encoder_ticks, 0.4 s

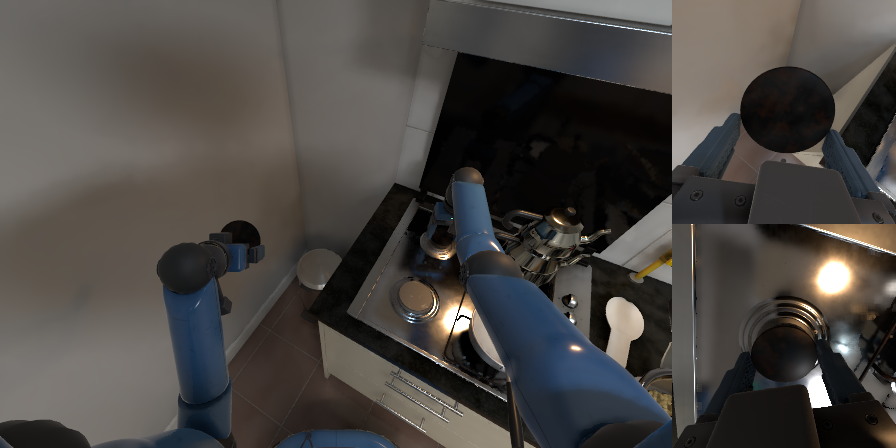R joints 11 50 38 0 -87 -6, 686 -335 108, 1 0 -100, -10 -100 0, 70. L joints 1 2 143 1 -104 -1, 488 220 300, 65 0 -76, 0 -100 0, 92. Torso joints 777. Base. Head 0 50. Camera 108 0 849, 64 0 -77, 0 -100 0
2175,2612,2478,2050,1059,1985,70,2060,2070,3678,2059,860,2041,92,777,0,0,2048,2049,2617

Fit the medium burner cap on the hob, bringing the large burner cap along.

2175,2625,2423,2048,1098,1985,60,2060,2070,3679,2059,861,2041,83,777,0,0,2048,2051,2616
